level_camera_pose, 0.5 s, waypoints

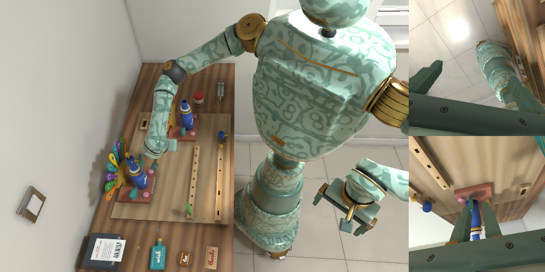R -201 936 659, 4 81 58, -100 0 7, 20. L 321 739 270, 0 100 0, -70 0 71, 110. Base. Camera 1126, -4 80 60, 100 5 0
R450734415504581558400500507020 L580685317500600500430500571110 B500500500

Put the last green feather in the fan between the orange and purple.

R466737367500600504400500508023
